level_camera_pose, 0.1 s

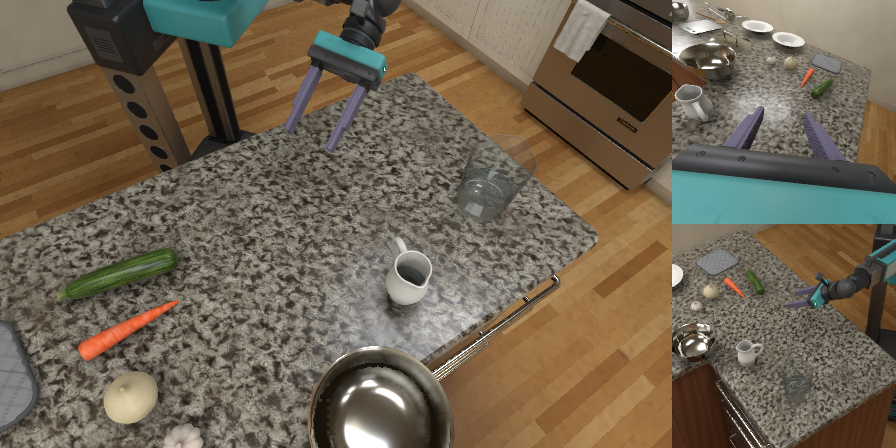R -34 496 505, -44 54 -72, -86 -3 51, 73. Camera 683, 2 84 54, 100 -2 0
R492624376456554428414497551073

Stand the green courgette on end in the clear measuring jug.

R480628369451559436420499560073
